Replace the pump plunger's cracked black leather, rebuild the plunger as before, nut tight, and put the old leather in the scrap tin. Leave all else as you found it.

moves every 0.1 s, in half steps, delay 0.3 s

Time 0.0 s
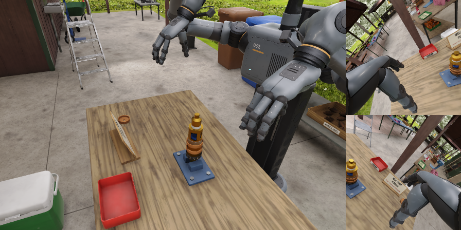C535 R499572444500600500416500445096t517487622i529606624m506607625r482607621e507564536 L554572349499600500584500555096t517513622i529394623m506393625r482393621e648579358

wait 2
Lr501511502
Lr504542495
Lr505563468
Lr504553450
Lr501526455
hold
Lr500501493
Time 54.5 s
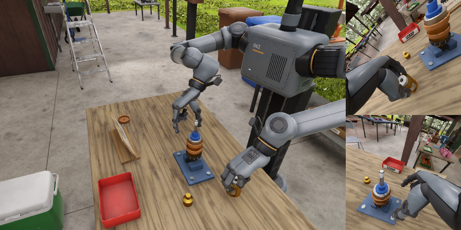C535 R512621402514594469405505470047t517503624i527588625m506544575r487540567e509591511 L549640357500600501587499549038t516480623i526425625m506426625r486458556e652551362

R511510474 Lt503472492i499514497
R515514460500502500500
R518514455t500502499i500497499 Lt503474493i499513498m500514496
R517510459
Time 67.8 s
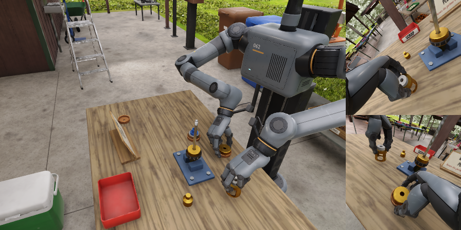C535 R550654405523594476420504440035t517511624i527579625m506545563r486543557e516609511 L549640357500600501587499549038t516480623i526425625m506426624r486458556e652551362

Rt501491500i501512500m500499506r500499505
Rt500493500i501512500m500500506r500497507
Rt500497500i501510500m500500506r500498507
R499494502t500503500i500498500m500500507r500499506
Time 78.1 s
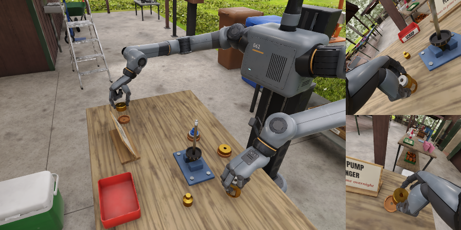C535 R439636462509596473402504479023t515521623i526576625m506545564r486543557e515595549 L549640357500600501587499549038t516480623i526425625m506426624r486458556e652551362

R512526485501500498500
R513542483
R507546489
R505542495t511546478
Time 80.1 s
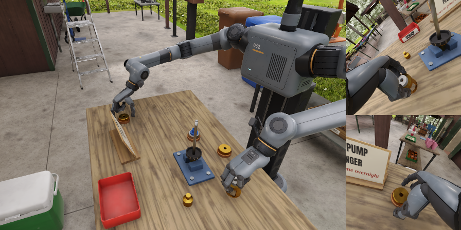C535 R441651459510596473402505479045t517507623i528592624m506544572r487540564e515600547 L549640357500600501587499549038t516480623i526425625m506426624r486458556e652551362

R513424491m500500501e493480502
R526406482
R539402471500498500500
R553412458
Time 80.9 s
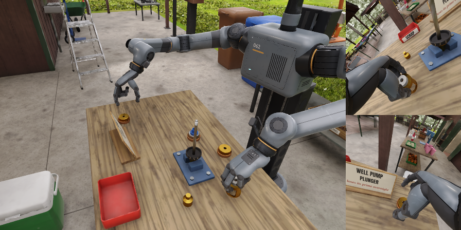C535 R453623449510596473403504478047t516504623i527590625m506544575r487540566e512591546 L549640357500600501587499549038t516480623i526425625m506426624r486458556e652551362

R589494431e492514454 Li500511498m499513496
R589498431500498500500 Li500511498m499513496
R589500431500496500500 Li500511498m499513496
R589502431 Li500511498m499513496
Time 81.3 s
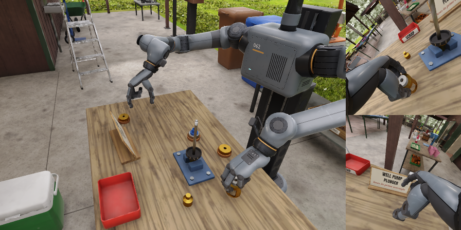C535 R469619436511596473403505476047t516504623i527590625m506544575r487540566e511591541 L549640357500600501587499549038t516480623i526425625m506426624r486458556e652551362

R589508431498498499500 Li500511498m499513496
R586520432498496499500e502520436 Li500511498m499513496
R584536435e508528438 Li500511498m499513496
R576548442e511528443 Li500511498m499513496
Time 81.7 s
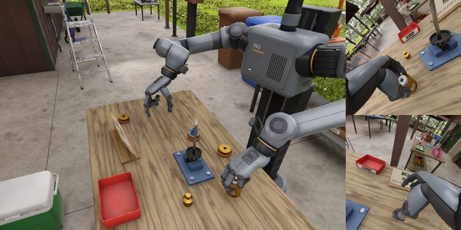C535 R490620419512595472403505474047t516504623i527590625m506544575r487540566e509593526 L549640357500600501587499549038t516480623i526425625m506426624r486458556e652551362

R568558448498498499500e515528450 Li500511498m499513496
R552556460e516528465 Li500511498m499513496
R533542476500498500500 Li500511498m499513496
R518524488 Li500511498m499513496
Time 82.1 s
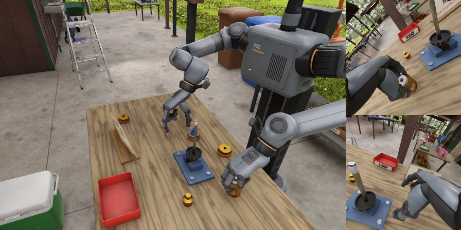C535 R507630406513595472404505473047t517504623i527589625m506544575r487540566e511599514 L549640357500600501587499549038t516480623i526425625m506426624r486458556e652551362

R507510496 Li500511498m499513496
Li500511498m499513496
Li500511498m499513496
Li500511498m499513496
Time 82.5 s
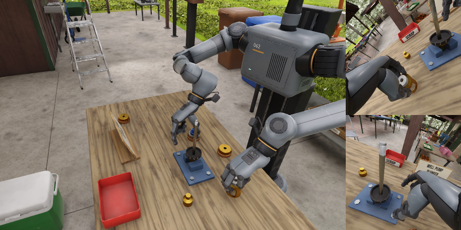C535 R512636402513595472404505472047t517504623i527589625m506544575r487540566e513602510 L549640357500600501587499549038t516480623i526425625m506426624r486458556e652551362

Li500511498m499513496
Li500511498m499513496
R499500502 Li500511498m499513496
Li500511498m499513496
Li500511498m499513496
Li500511498m499513496
Li500511498m499513496
R500500500 Li500511498m499513496
R505502491 Li500511498m499513496
R509506482 Li500511498m499513496
R515510467 Li500511498m499513496
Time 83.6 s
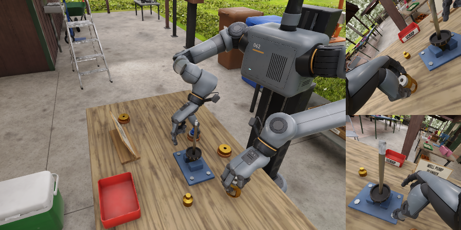C535 R511636402513595472404505472047t517504623i527589625m506544575r487540566e513602510 L549640357500600501587499549038t516480623i526425625m506426624r486458556e652551362

R520512456498498501500t500503500i499496500 Li500511498m499513496
R522510456t500505500i499494500 Li500511498m499513496
R518506463t500505500 Li500511498m499513496
R514502473t500505500i499494500 Li500511498m499513496
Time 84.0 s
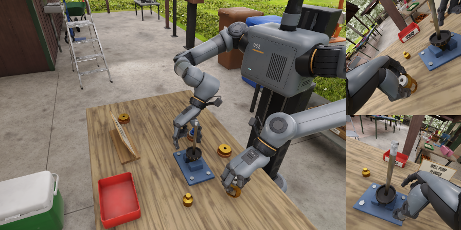C535 R514638396513595472404504471046t517504623i527589625m506544575r487540566e514602504 L549640357500600501587499549038t516480623i526425625m506426624r486458556e652551362

R511500482t500504500i499495500 Li500511498m499513496
R506500491t500504500i499495500 Li500511498m499513496
Rt500503500i500499500 Li500511498m499513496
Rt501500500i500498500 Li500511498m499513496
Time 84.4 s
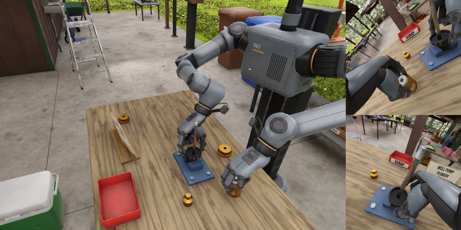C535 R517639389513595472404504471036t517510623i527581625m506544575r487540566e516602498 L549640357500600501587499549038t516480623i526425625m506426624r486458556e652551362

Rt501506500i499492499m500500498r500500499 Li500511498m499513496
Rt501512499i499486498m500500497r500500497 Li500511498m499513496
Rt501515499i499484498 Li500511498m499513496
Rt501516499i499483498m500500497r500500497 Li500511498m499513496
Rm500500497r500500497 Li500511498m499513496
Rt502516498m500500497r500500497 Li500511498m499513496
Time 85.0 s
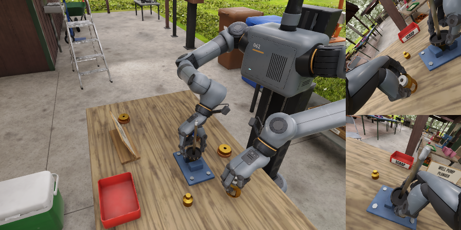C535 R517639389513595472404504471033t516512623i526579625m506544572r487540564e516602497 L549640357500600501587499549038t516480623i526425625m506426624r486458556e652551362

Rm500500497r500500497 Li500511498m499513496
Li500511498m499513496
Rm500500497r500501497 Li500511498m499513496
R500498500 Li500511498m499513496
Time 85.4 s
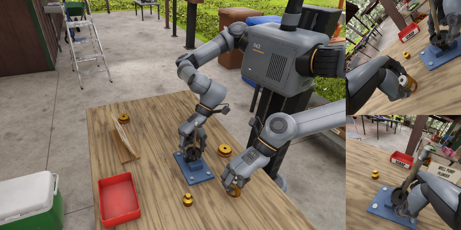C535 R518639389513595471404504471033t516513623i526579625m506544569r487540560e516602497 L549640357500600501587499549038t516480623i526425625m506426624r486458556e652551362

R500488500m500500497r500501498e501502496 Li501511498m499513496
R500474500e499496496 Li501511498m499513496
R500448500m500501498r500501499e496484493 Li501511498m499513496
R500428500 Li501511498m499513496
R501418502 Li501511498m499513496
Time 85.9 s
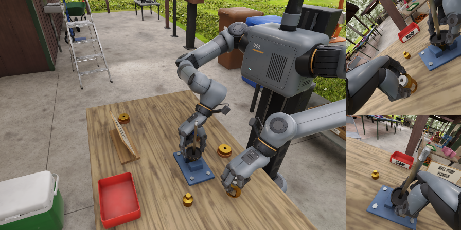C535 R517638389513595472404504471033t516513623i526579625m506544565r487541558e516602497 L549640357500600501587499549038t516480623i526425625m506426624r486458556e652551362

R501412502 Li501511498m499513496
R499412502 Li501511498m499513496
R499414502e496466484 Li501511498m499513496
R501416502 Li501511498m499513496
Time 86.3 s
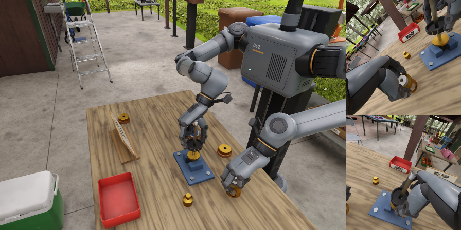C535 R517624389513595472404504471033t515513623i526579625m506545564r487542557e514595495 L549640357500600501587499549038t516480623i526425625m506426624r486458556e652551362

R501418504 Li501511498m499513496
R498420506 Li501511498m499513496
R491426510500502500500 Li501511498m499513496
R470444527e490480516 Li501511498m499513496
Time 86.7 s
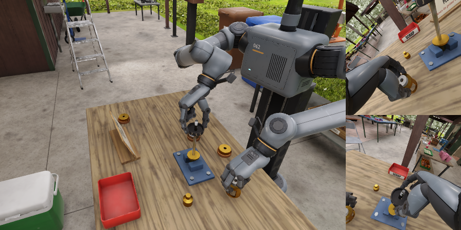C535 R517607388513595472404504471033t515513623i526579625m506545564r487542557e514587492 L549640357500600501587499549038t516480623i526425625m506426624r486458556e652551362

R448470546500502500500e483498539 Lt503476494i501511498m499513496
R433506557500504500500e481516557 Li501511498m499513496
R428532559501506498500 Li501511498m499513496
R436562553t504516499m500500499r500501499 Li501511498m499513496
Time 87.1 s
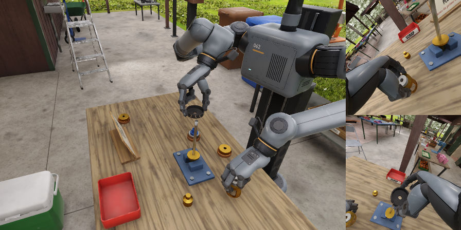C535 R513593392512595471404504472033t516512623i526579625m506545564r487542557e511582495 L550640357500600501587499549038t516480623i526425625m506426624r486458556e652551362

R449582544500504500500 Li501511498m499513496
R459596537499506502500e503554557 Li501511498m499513496
R465600532 Li501511498m499513496
R468602529500504500500 Li501511498m499513496
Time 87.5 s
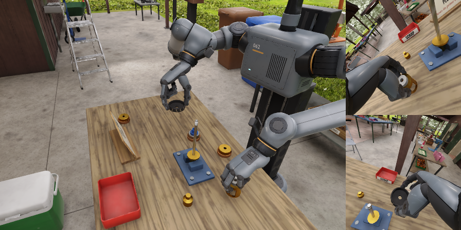C535 R499602404512595471403505475033t516512623i526579625m506545564r486543556e509589509 L549640357500600501587499549038t516480623i526425625m506426624r486458556e652551362

R470600525502504501500 Li501511498m499513496
R473596522500504500500 Li501511498m499513496
R476590520500504500500 Li501511498m499513496
R483586518e515536521 Li501511498m499513496
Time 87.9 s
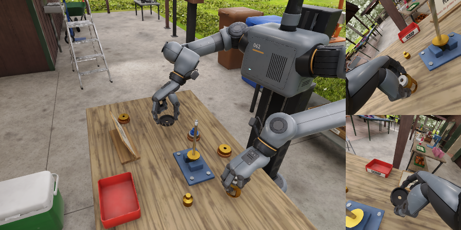C535 R491624411510595471402504478033t517512624i526579625m506545563r486543556e510599519 L549640357500600501587499549038t516480623i526425625m506426624r486458556e652551362

R486580513500502500500 Li501511498m499513496
R494570507 Li501511498m499513496
R499554502 Lt502476494i501511498m499513496
R500534500 Li501511498m499513496
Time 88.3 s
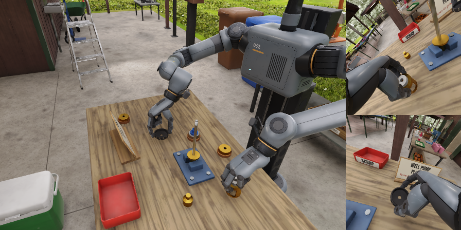C535 R487643415510595471402504480033t517512624i526579625m506545563r486543556e513606524 L549640357500600501587499549038t516480623i526425625m506426624r486458556e652551362

R500522500t501512499i499487498 Li501511498m499513496
Rt500504500i499496500 Li501511498m499513496
Rt500499500i500501500 Li501511498m499513496
Ri500502500 Li501511498m499513496
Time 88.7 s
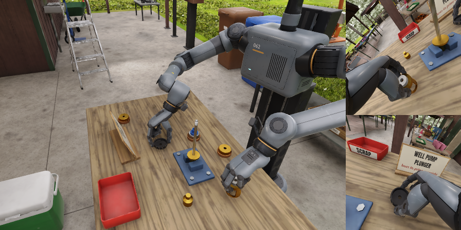C535 R486653415510595471402504481033t517512624i526579625m506545563r486543556e515608524 L549640357500600501587499549038t516480623i526425625m506426624r486458556e652551362

Rt500499500i500502500 Li501511498m499513496
R500502500t500498500i500503500 Li501511498m499513496
Rt501495500i501507500m500500502r500499502 Li501511498m499513496
Rt501492500i501512500m500499506r500499505 Li501511498m499513496
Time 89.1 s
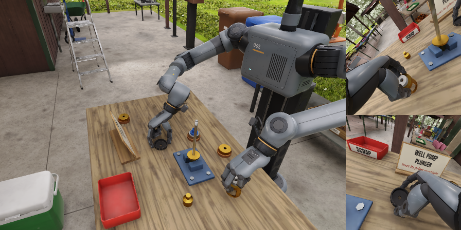C535 R486654415510595471402504481036t517510624i527580625m506545563r486543556e515608524 L549640357500600501587499549038t516480623i526425625m506426624r486458556e652551362

Rt500495500i501513500m500500506r500499506 Li501511498m499513496
Ri501510500m500500506r500499505 Li501511498m499513496
R500498500i501506499m500500506r500499505 Li501511498m499513496
R500486500t500501500i500503499r500499504 Li501511498m499513496
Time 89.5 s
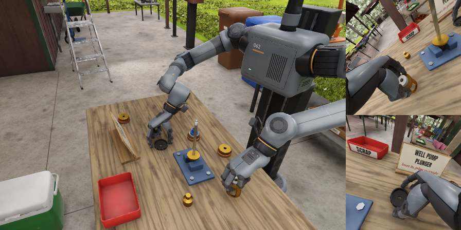C535 R486654415510595471402504481047t517503624i527589625m506544568r487542560e515608524 L549640357500600501587499549038t516480623i526425625m506426624r486458556e652551362

R498468499i500500499m500499504r500499504 Li501511498m499513496
R497438503i500496501 Li501511498m499513496
R494416509i500495501m500500501e486472505 Li501511498m499513496
R485404517e485468508 Li501511498m499513496
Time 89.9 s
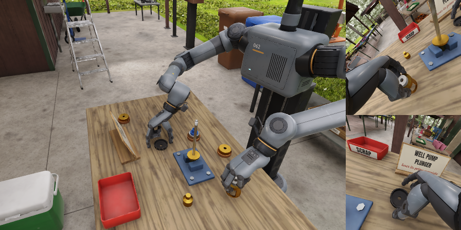C535 R486651415510595471402504481050t517503624i528594624m506544574r487541566e514607524 L549640357500600501587499549038t516480623i526425625m506426624r486458556e652551362

R475404524e486464515 Li501511498m499513496
R459416537498500499500 Li501511498m499513496
R448434548 Li501511498m499513496
R436456562 Li501511498m499513496
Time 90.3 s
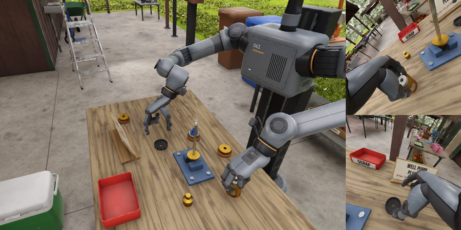C535 R483632418510595471402504481047t517503624i527590625m506544575r487540567e511600526 L549640357500600501587499549038t516480623i526425625m506426624r486458556e652551362

R428474570498498499500 Li501511498m499513496
R423490572e507492550 Li501511498m499513496
R421498572e509496544 Li501511498m499513496
R423510571e510498540 Li501511498m499513496
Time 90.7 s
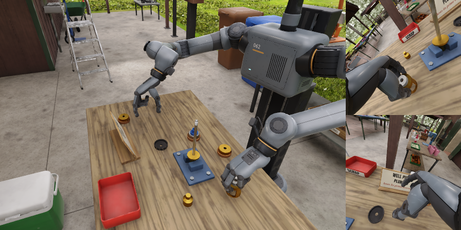C535 R470621431510595469402504480047t517503624i527589625m506544575r487540567e510594536 L549640357500600501587499549038t516480623i526425625m506426624r486458556e652551362

R425520571498500499500e511502536 Li501511498m499513496
R431538566e513512528 Li501511498m499513496
R436556560 Li501511498m499513496
R448568548498500499500 Li501511498m499513496
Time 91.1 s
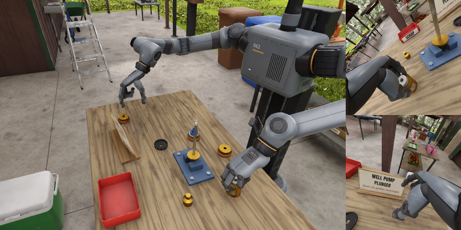C535 R453623446511594469402505480047t517503624i527589625m506544575r487540567e512594544 L549640357500600501587499549038t516480623i526425625m506426624r486458556e652551362

R459570537 Li501511498m499513496
R475554524 Li501511498m499513496
R486534513 Li501511498m499513496
R495516505 Li501511498m499513496
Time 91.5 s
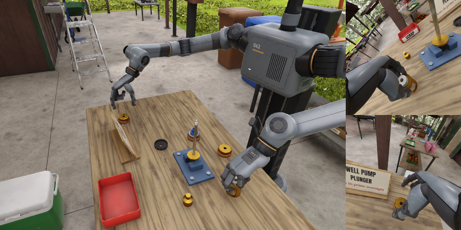C535 R443634456512594468402505479047t517503624i527589625m506544575r487540567e515597547 L549640357500600501587499549038t516480623i526425625m506426624r486458556e652551362

Li501511498m499513496
Li501511498m499513496
R502498501 Li501511498m499513496
R502502501 Li501511498m499513496
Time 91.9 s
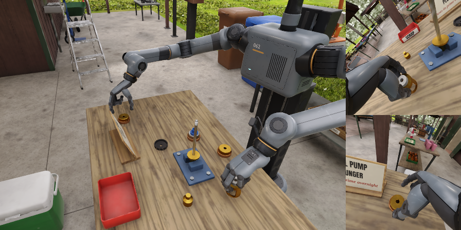C535 R440641459512594468402505479047t517503624i527589625m506544575r487540567e516600548 L549640357500600501587499549038t516480623i526425625m506426624r486458556e652551362

R502512501 Li501511498m499513496
R504528499t500502500i500498500 Li501511498m499513496
R504546499t500503500i500496500 Li501511498m499513496
R502554501500498500500t500503500 Li501511498m499513496
R502544501t500503500i500496500 Li501511498m499513496
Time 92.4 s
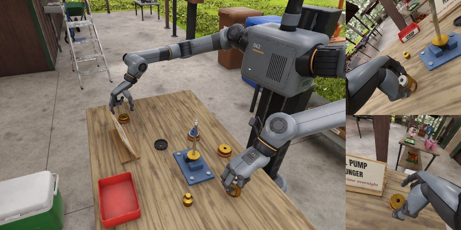C535 R440644459511594468402505479046t517504624i527589625m506544575r487540567e516601548 L549640357500600501587499549038t516480623i526425625m506426624r486458556e652551362

R502530501t500503500i500496500 Li501511498m499513496
R500512500i500496500 Li501511498m499513496
Rt500502500i500496500 Li501511498m499513496
Rt500502500i500496500 Li501511498m499513496
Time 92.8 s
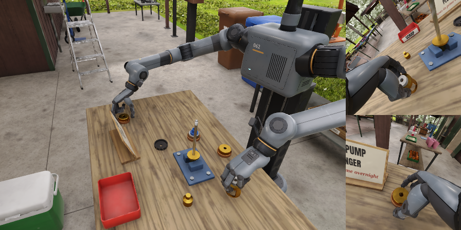C535 R441653459512594468403505478041t517507624i527584625m506544575r487540567e517604547 L549640357500600501587499549038t516480623i526425625m506426624r486458556e652551362

Rt500502500i500500499 Li501511498m499513496
Rt500502500i500501500 Li501511498m499513496
Rt500503500i500501500 Li501511498m499513496
Li501511498m499513496
Rt500503500 Li501511498m499513496
Rt500503500 Li501511498m499513496
